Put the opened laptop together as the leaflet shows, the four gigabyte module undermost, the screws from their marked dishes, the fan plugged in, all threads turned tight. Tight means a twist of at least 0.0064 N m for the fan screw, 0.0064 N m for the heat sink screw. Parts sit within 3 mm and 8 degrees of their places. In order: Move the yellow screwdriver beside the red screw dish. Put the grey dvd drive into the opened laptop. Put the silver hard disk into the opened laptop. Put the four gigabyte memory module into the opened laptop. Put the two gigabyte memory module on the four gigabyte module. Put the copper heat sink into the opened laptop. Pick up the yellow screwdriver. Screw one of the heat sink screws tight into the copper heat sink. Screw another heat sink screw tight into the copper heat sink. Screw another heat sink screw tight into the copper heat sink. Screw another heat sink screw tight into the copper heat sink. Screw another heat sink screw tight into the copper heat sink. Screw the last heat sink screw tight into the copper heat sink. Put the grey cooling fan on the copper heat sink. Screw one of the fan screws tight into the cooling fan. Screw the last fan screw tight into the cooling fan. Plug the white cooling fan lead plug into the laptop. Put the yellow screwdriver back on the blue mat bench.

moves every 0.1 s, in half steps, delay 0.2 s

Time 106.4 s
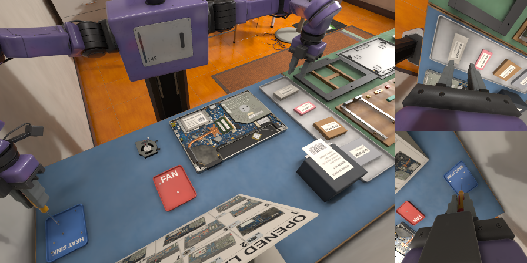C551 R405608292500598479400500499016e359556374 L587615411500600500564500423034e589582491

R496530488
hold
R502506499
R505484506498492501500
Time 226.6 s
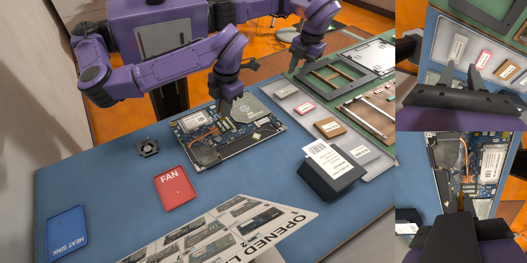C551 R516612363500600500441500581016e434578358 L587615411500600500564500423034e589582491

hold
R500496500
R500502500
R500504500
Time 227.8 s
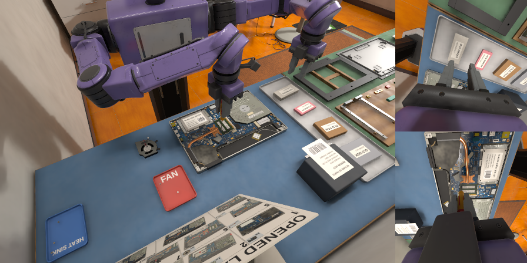C551 R515612363500600500441500581016e434578358 L587615411500600500564500423034e589582491

R499496498
R499492498
R499490498
hold
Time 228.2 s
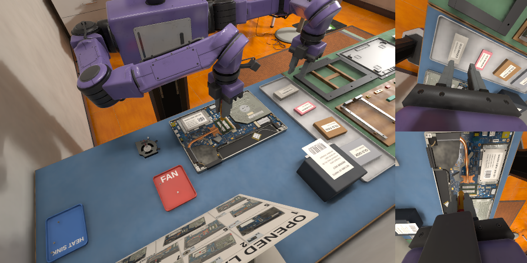C551 R515612362500600500441500581016e434578358 L587615411500600500564500423034e589582491

hold
hold
hold
R501502502
hold
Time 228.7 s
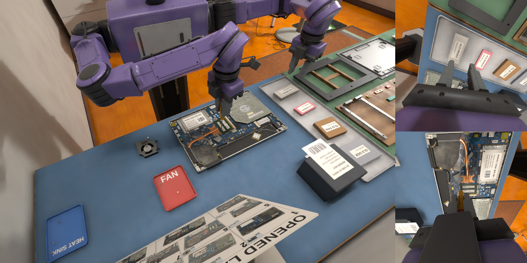C551 R515610362500600500441500581016e434577358 L587615411500600500564500423034e589582491

R501504502
R501504502
hold
R498504501
R498504501
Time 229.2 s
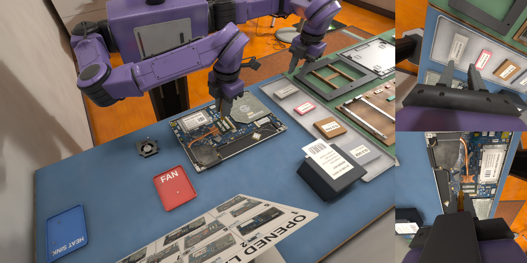C551 R516611363500600500441500581016e435577358 L587615411500600500564500423034e589582491

R498504501
R500504500
hold
hold
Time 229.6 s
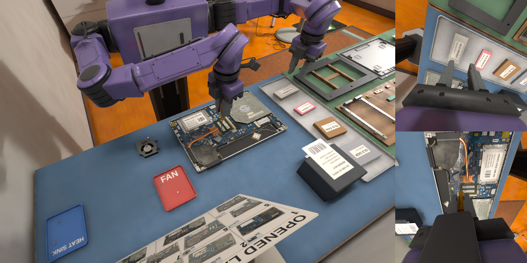C551 R516612363500600500441500581016e435578358 L587615411500600500564500423034e589582491

hold
R500498500
R498494501
hold
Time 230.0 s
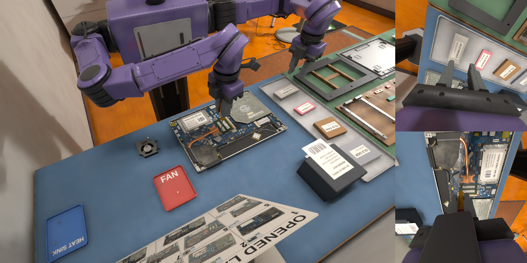C551 R516612363500600500441500581016e435578358 L587615411500600500564500423034e589582491

R500496500
R500500500
R500504500
hold
R499504498
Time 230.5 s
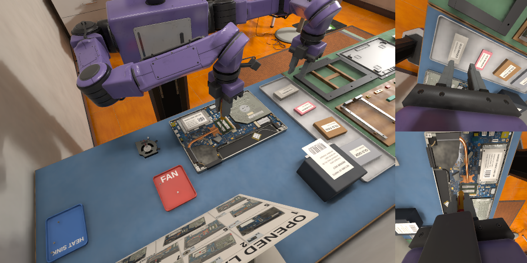C551 R516611363500600500441500581016e435577358 L587615411500600500564500423034e589582491

hold
hold
R500502500
hold
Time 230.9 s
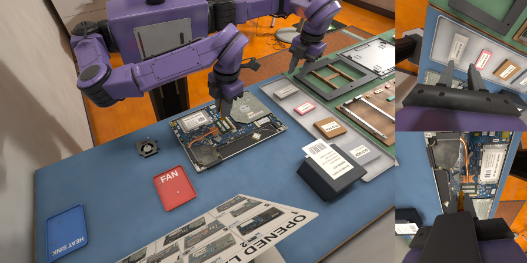C551 R516612363500600500441500581016e434578358 L587615411500600500564500423034e589582491

hold
hold
hold
hold
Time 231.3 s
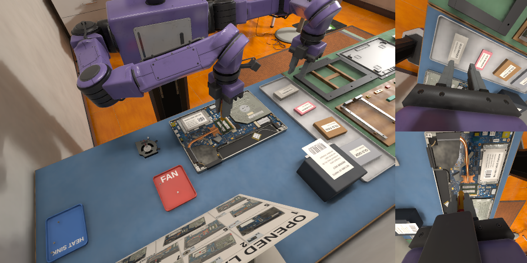C551 R516612363500600500441500581016e435578358 L587615411500600500564500423034e589582491

hold
hold
R498496501
R498492501
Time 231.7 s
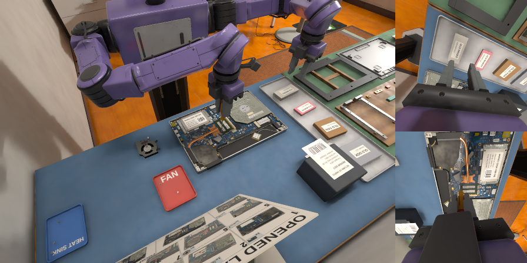C551 R516612363500600500441500581016e435578358 L587615411500600500564500423034e589582491

hold
R500492500
hold
hold
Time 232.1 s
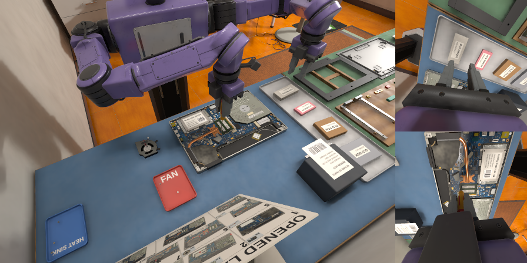C551 R516611363500600500441500581016e435577358 L587615411500600500564500423034e589582491

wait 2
R499502498
hold
R500504500
hold
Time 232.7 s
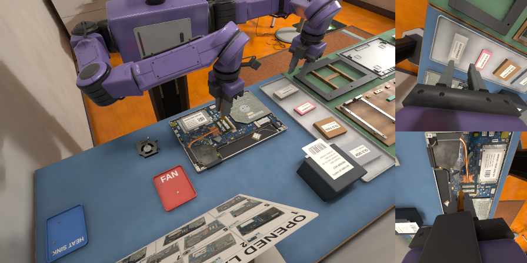C551 R516611363500600500441500581016e435577358 L587615411500600500564500423034e589582491

R500504500
R500504500
hold
R500504500
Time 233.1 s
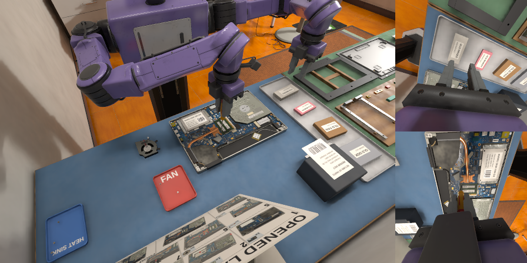C551 R516611363500600500441500581016e435577358 L587615411500600500564500423034e589582491

hold
hold
hold
hold
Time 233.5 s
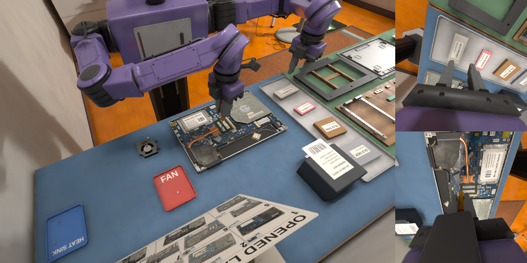C551 R516612363500600500441500581016e435578358 L587615411500600500564500423034e589582491

R498502501
R500504500499508498500
R500504500499548498500e493490498
R499504498500596500500
R500504497500636500500e490452500
R500504497500656500500
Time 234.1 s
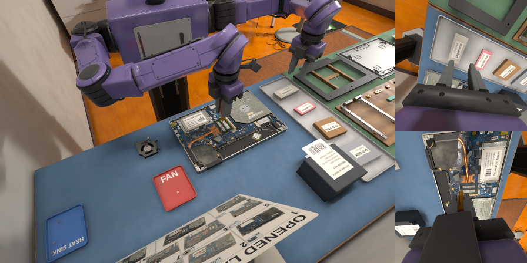C551 R516612363500600500450501586016e434577358 L587615411500600500564500423034e589582491

R500504497500664500500e491444505
R498504497500666500500
R498504497500668500500
R498504497500668500500e494434515
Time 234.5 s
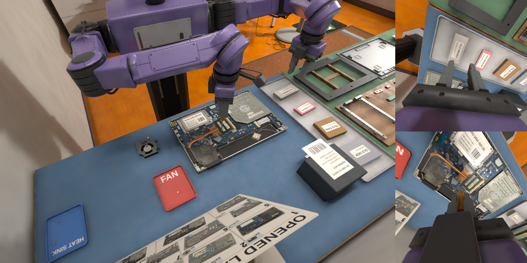C551 R516612362500600500526500597016e433569358 L587615411500600500564500423034e589582491

R498504497500666500500
R498504497500666500500e498442520
R497504500500666500500
R497504500500666500500e504440528
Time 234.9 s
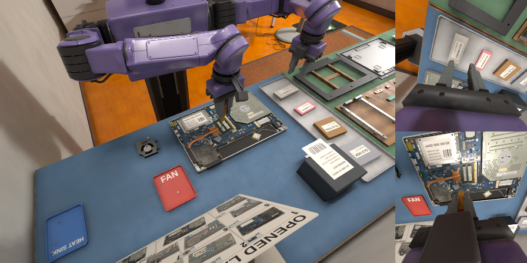C551 R515612362500600500591500541016e432559360 L587615411500600500564500423034e589582491

R497504500500666500500
R497504500501666502500e507442535
R498504501501668502500
R498504501501666502500e513444543
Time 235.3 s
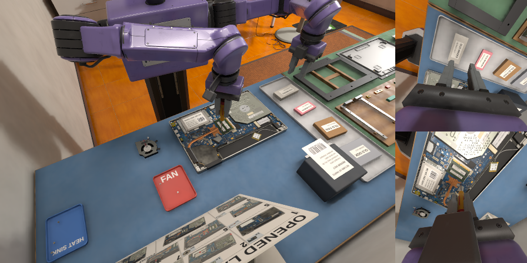C551 R515612362501600500590499457016e431550364 L587615411500600500564500423034e589582491

R498504501501666502500
R498504501500666500500e518448549
R500504503500666500500
R500504503501666502500
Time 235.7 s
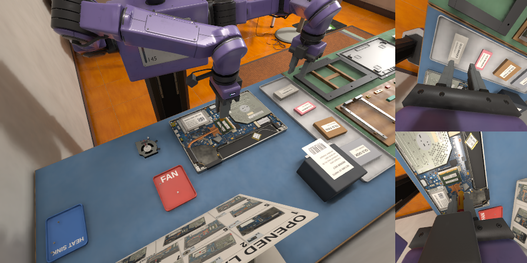C551 R515612362501600500525500403016e433541371 L587615411500600500564500423034e589582491

R500504503501666502500e527458560
R501504502501666502500
R501504502500666500500
R501504502500666500500e528476555
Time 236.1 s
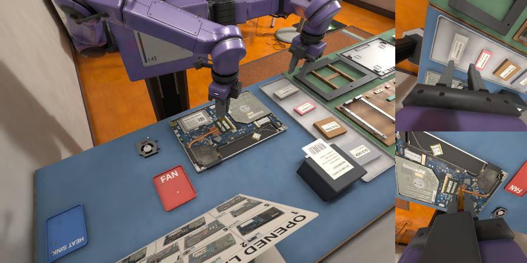C551 R515612363501600500441501419016e436533379 L587615411500600500564500423034e589582491

R501504502500666500500e519488534
R503504500500666500500e512496516
R502504499501666502500e507500505
R502502499500666500500e504502499
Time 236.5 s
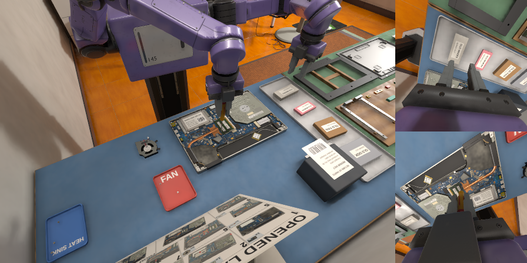C551 R515612363501600500400501493016e440529388 L587615411500600500564500423034e589582491

R502502499500666500500e503502498
R502502499500658500500e504502502
R500502500500618500500
R500502500500570500500
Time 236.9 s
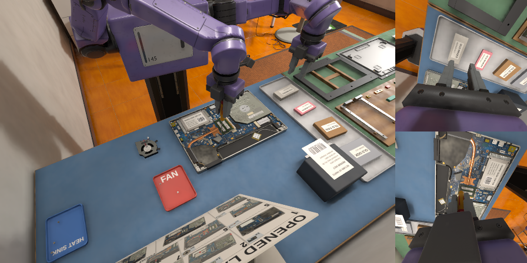C551 R516612363500600500431500573016e441529388 L587615411500600500564500423034e589582491

hold
hold
hold
hold
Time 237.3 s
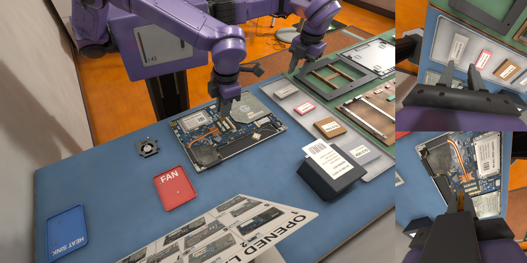C551 R516612363500600500466500594016e441528389 L587615411500600500564500423034e589582491

R500494500500450500500e489508476
R498486501500400500500
R498484501500356500500
R497488500500338500500e469530438
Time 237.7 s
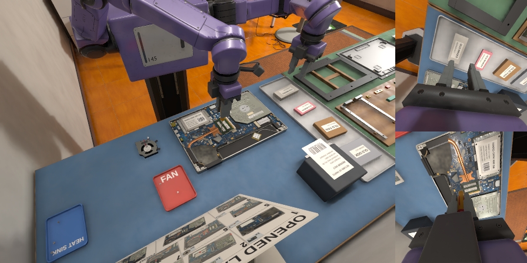C551 R516612363500600500457500590016e441529389 L587615411500600500564500423034e589582491

R497494500500334500500e471540434
R497498500500332500500
R497500500500332500500e476550437
R497500500500332500500
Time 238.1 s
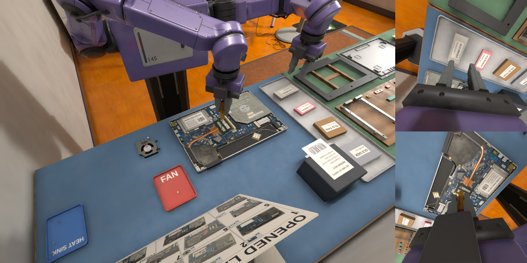C551 R515610363500600500404500529016e436532380 L587615411500600500564500423034e589582491

R497500500500332500500e482558445
R498500497500332500500
R498500497500330500500e488562453
R500500497500330500500
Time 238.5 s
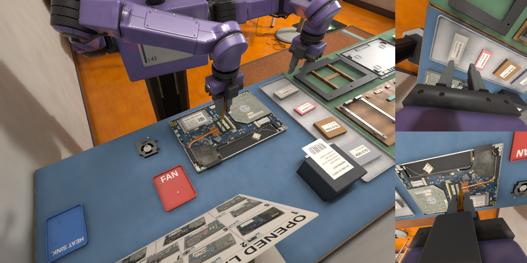C551 R515610363500600500417501444016e433540371 L587615411500600500564500423034e589582491

R500500497500330500500e496566462
R500500497500332500500
R500500497500332500500e499570470
R500500497500332500500
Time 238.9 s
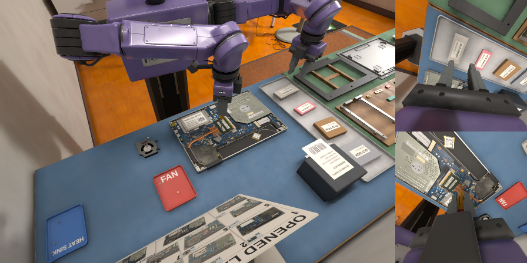C551 R515610363500600501493501400016e431549365 L587615411500600500564500423034e589582491

R500500497500330500500e505570478
R502500499500330500500
R502500499499330498500e509570485
R503500500499330498500
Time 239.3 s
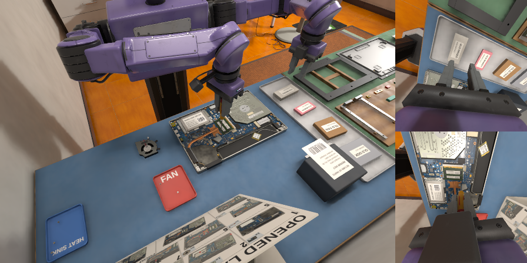C551 R515610362500600501573501432016e431559360 L587615411500600500564500423034e589582491

R503500500500330500500e513570494
R501500502500332500500
R501500502500332500500e521570501
R500500500500332500500
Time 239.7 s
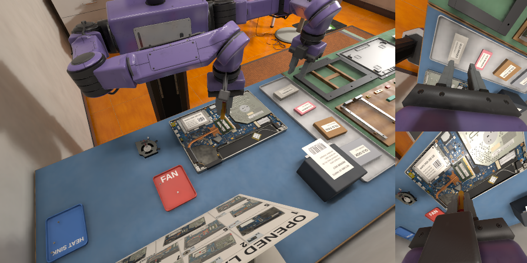C551 R515610362500600500599500516016e433569359 L587615411500600500564500423034e589583491

R501500502500330500500e515550506
R500500500500330500500e507526502
R501504502500330500500e504514502
R500508503500340500500e500510500
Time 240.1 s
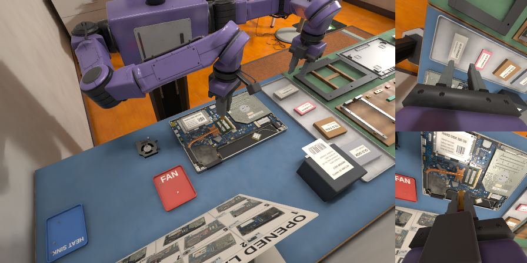C551 R516610362500600500550500587016e435579359 L587615411500600500564500423034e589583491

R500512503500380500500e500514500
R498514501500438500500e496508498
R500512500500518500500e495490497
R499508498500588500500e488466494
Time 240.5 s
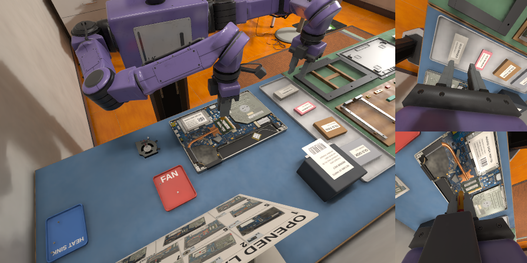C551 R516611362500600500474500597016e436582359 L587615411500600500564500423034e589582491

R500504497500636500500e486448496
R499502498500658500500
R498504497500666500500e484436500
R498504497500670500500
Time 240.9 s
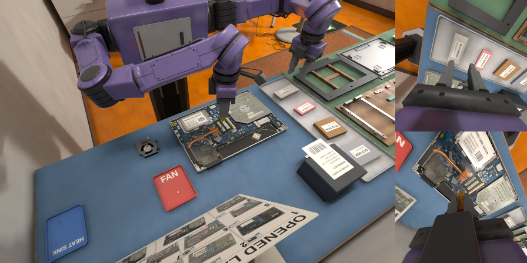C551 R516612362500600500514500599016e435578358 L587615411500600500564500423034e589582491

R498504497500670500500e489438506
R498504497500670500500
R497504500500670500500e494438512
R497504500500670500500
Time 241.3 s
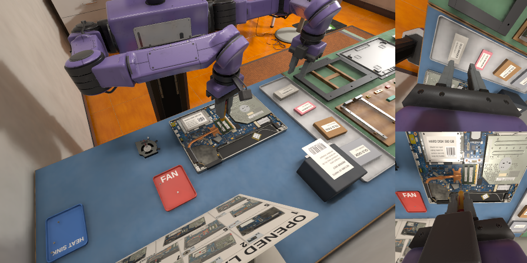C551 R515612362500600500586500551016e432568358 L587615411500600500564500423034e589582491

R497504500500670500500e498438520
R497504500501670502500
R498504501501670502500e504438528
R498504501501670502500
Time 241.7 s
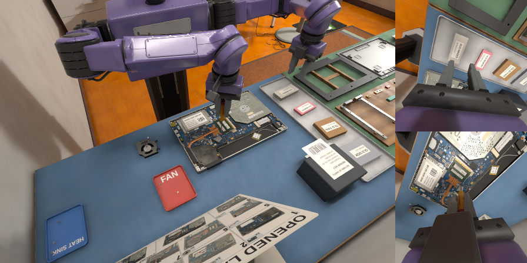C551 R515612362501600500594499465016e431558361 L587615411500600500564500423034e589582491

R498504501501670502500e507438535
R498504501500670500500
R500504503500670500500e513444543
R500504503500670503500
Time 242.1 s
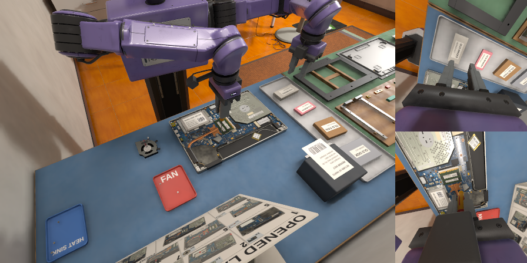C551 R515612362501600500531500405016e431548365 L587615411500600500564500423034e589582491

R500504503501670502500e520448551
R501504502501670502500e520452551
R501504502500668500500e520458548
R501504502498668501500
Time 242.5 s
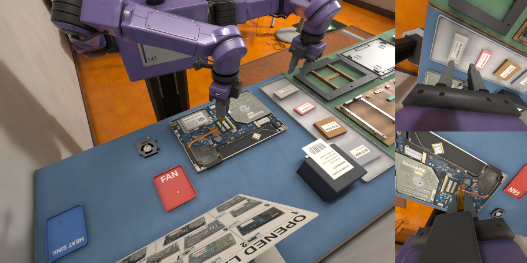C551 R515612363500600500445501417016e433539372 L587615411500600500564500423034e589582491

R501504502498668501500e527464557
R501504502498670501500
R503504500500670500500e531472562
R502504499500670500500e525482544
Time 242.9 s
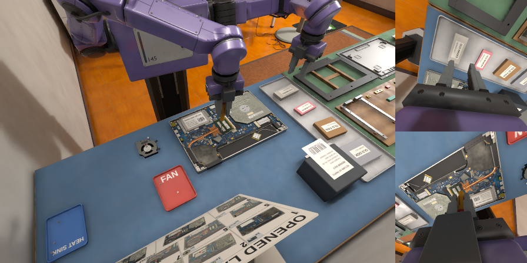C551 R515612363500600500400500491016e437533380 L587615411500600500564500423034e589582491

R502504499500670500500e514492524
R502504499500662500500e510496513
R502504499500620500500
hold
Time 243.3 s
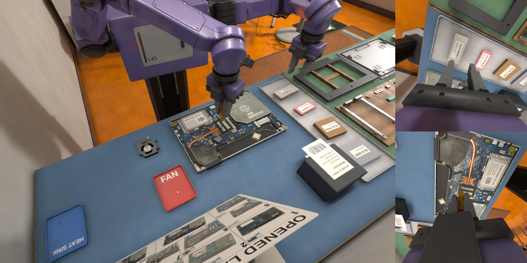C551 R516612363500600500431500572016e440529388 L587615411500600500564500423034e589582491

hold
hold
hold
R500504500500500500500
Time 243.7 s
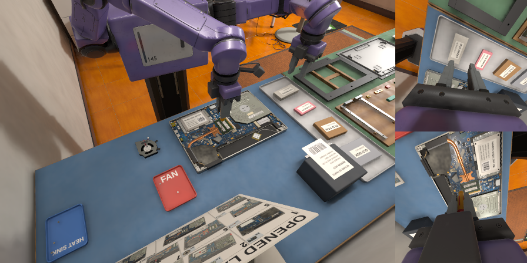C551 R516612362500600500466500594016e441529389 L587615411500600500564500423034e589582491

hold
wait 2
R498494501500448500500e487506480
R498486501500398500500
R498484501500356500500e468524444
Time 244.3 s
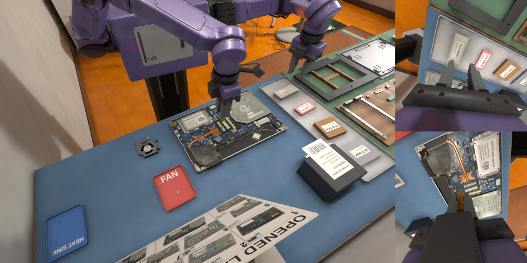C551 R516612362500600500467500594016e441529389 L587615411500600500564500423034e589582491

R498488501500340500500e469532438
R498494501500334500500e471540434
R498498501500332500500
R497500500500332500500e476548440
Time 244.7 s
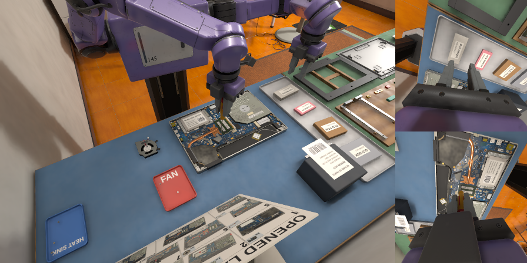C551 R515610363500600500419500559016e437531382 L587615411500600500564500423034e589582491

R497500500500330500500
R496500498500330500500e482556445
R498498497500330500500
R498500497500332500500e488562453
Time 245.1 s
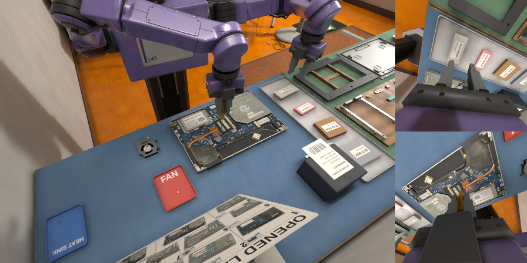C551 R515610363500600500403500474016e434538373 L587615411500600500564500423034e589582491

R500500497500332500500
R500500497500332500500e495568461
R500500497500332500500
R500500497500330500500e499568470
